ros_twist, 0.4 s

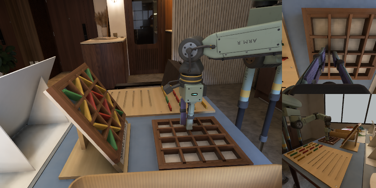R 616 70 39, 0 0 -100, 31 95 0, 21. Base. Camera 915 489 354, -28 -88 -38, -94 33 -5

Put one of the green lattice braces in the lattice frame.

twist: {linear: {x: -0.001, y: 0.000, z: 0.064}, angular: {x: 0.00, y: 0.00, z: 0.00}}
gripper: {position: 0.021}
cmd_vel: {linear: {x: 0.000, y: 0.000}, angular: {z: 0.000}}
